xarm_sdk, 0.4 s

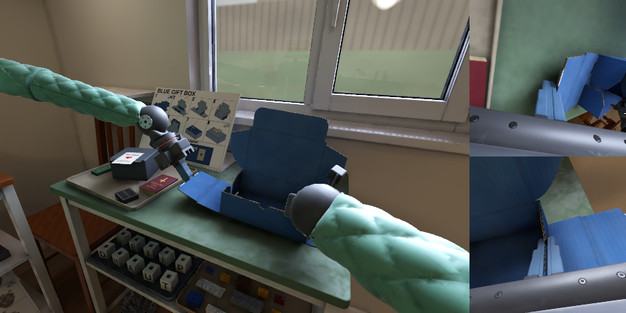R 787 -332 796, 80 17 -57, 15 -99 -9, 3. L 743 10 798, 9 -56 -82, 12 -81 57, 0. Base. Camera 305 -401 1121, 80 48 -37, 52 -85 2
right.set_servo_cartesian([787.4, -331.9, 796.2, -171.2, -54.8, 1.2])
right.set_gripper_position(20)
left.set_servo_cartesian([743.3, 9.7, 798.1, 145.2, -0.3, 8.6])
left.set_gripper_position(0)
base.move(0.0, 0.0, 0.0)

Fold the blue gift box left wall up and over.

right.set_servo_cartesian([787.1, -326.0, 794.8, -179.6, -55.1, 8.2])
right.set_gripper_position(2)
left.set_servo_cartesian([748.8, -29.1, 854.9, 152.3, -0.3, 8.6])
left.set_gripper_position(170)
base.move(0.0, -0.1, -0.1)
